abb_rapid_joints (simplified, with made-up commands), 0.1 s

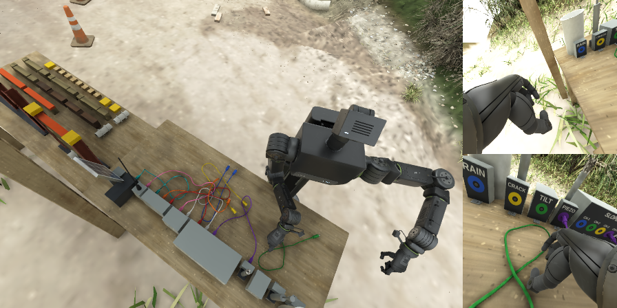R joints -12 -8 -25 123 -37 -81 60, 409 -75 19, 18 22 -96, 77 -64 0, 24, tips 13 14 91, 14 65 91, 5 36 62, -8 34 55, -18 33 50. L joints 107 105 -115 129 80 -47 26, 388 350 173, -2 -26 -97, -100 9 0, 15, tips 14 -20 90, 14 -59 91, 5 -36 62, -8 -34 55, -18 -33 50. Torso joints 752. Base. Camera 664 -350 1182, -53 -5 -85, -24 97 9
T_ROB_R: MoveAbsJ [-12.3,-8.4,-25.2,122.6,-36.6,-80.9,59.8], v10, fine, tool0;
T_ROB_R: g_MoveTo 23.7;
T_ROB_R: Set_thumb [13.1,14.3,90.8];
T_ROB_R: Set_index [13.5,64.7,91.0];
T_ROB_R: Set_middle [5.3,36.4,62.2];
T_ROB_R: Set_ring [-8.0,34.1,55.4];
T_ROB_R: Set_little [-18.1,32.6,50.0];
T_ROB_L: MoveAbsJ [106.9,105.2,-114.7,129.3,80.2,-46.7,25.9], v10, fine, tool0;
T_ROB_L: g_MoveTo 15.4;
T_ROB_L: Set_thumb [14.2,-19.7,90.5];
T_ROB_L: Set_index [14.2,-59.1,91.3];
T_ROB_L: Set_middle [5.3,-36.3,62.1];
T_ROB_L: Set_ring [-8.0,-33.8,55.2];
T_ROB_L: Set_little [-18.1,-33.3,49.9];
Set_torso [751.7];
Set_base [0.0,0.0,0.0];

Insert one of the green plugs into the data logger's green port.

T_ROB_R: g_MoveTo 24.1;
T_ROB_R: Set_index [13.5,64.8,90.9];
T_ROB_R: Set_middle [5.3,36.5,61.9];
T_ROB_R: Set_ring [-8.1,34.2,55.0];
T_ROB_R: Set_little [-17.8,32.7,49.7];
T_ROB_L: MoveAbsJ [106.9,105.3,-114.7,129.3,80.2,-46.7,25.8], v10, fine, tool0;
T_ROB_L: g_MoveTo 15.5;
T_ROB_L: Set_thumb [14.3,-19.3,90.5];
T_ROB_L: Set_middle [5.3,-36.2,62.4];
T_ROB_L: Set_ring [-8.0,-33.8,54.5];
T_ROB_L: Set_little [-18.0,-33.3,50.0];
Set_base [-0.1,0.0,0.0];
